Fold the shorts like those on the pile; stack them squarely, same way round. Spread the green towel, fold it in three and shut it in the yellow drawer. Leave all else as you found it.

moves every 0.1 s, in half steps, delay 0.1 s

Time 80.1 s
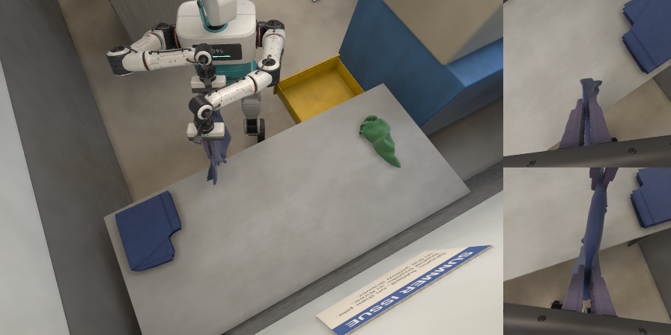C570 R456758405500593463400500500011e381700429 L456759359500597474400500500009e513711422

L504500501
R500500500
hold
hold
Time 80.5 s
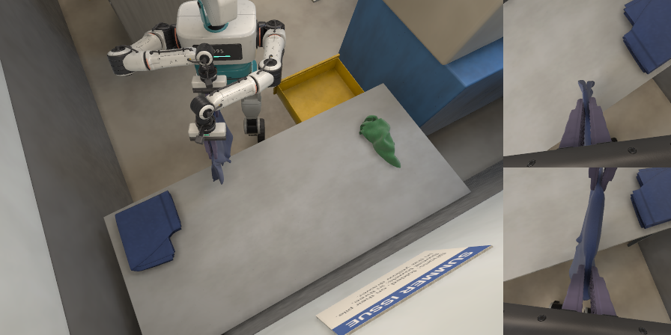C570 R457758405500593463400500500011e382700429 L458759359500597474400500499009e514711422

hold
hold
hold
hold
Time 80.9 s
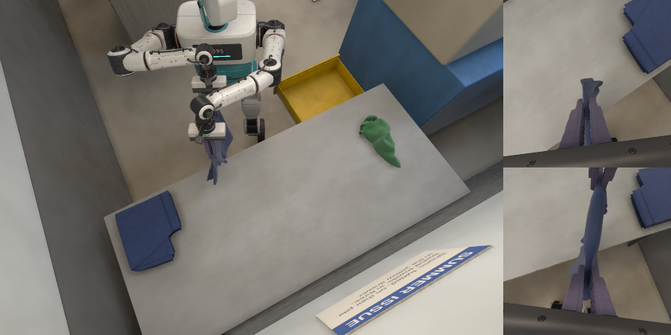C570 R457758405500593463400500500011e382700429 L457759359500597474400500500009e514711422

hold
R502500499 L502500499
L504500501 B500500498
R504500501 L506500500 B500500496
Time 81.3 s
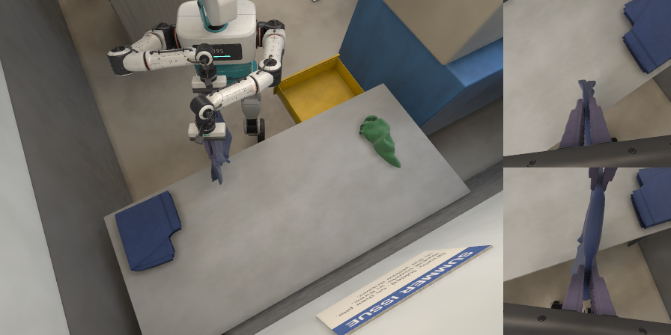C570 R457758405500593463400500500011e382700429 L458759359500597474400500500009e514711422

R504498501500498500500 L506498500500498500500 B500500494
R506498500 L508498500 B500500492
R508498500500498500500 L512498499500498500500 B500500491
R511500501500496500500 L516500500500496500500 B500500489
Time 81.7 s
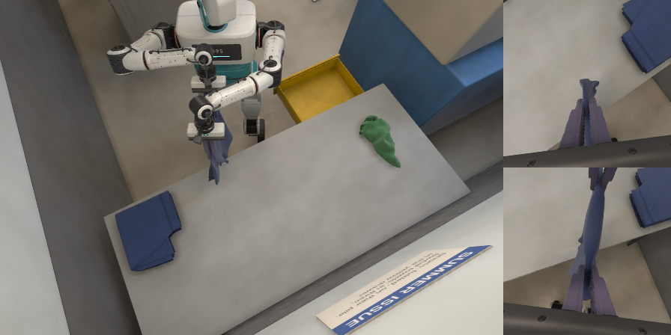C570 R456758405500593463400500501011e381700430 L456759359500597474400500501009e514711421

R513500501500496500500 L521500501500496500500 B500500488
R515498500500496500500 L521500501500496500500 B500500486
R518498499500496500500 L525498500500496500500 B500500485
R520500499500494500500 L529498499500494500500 B500500484
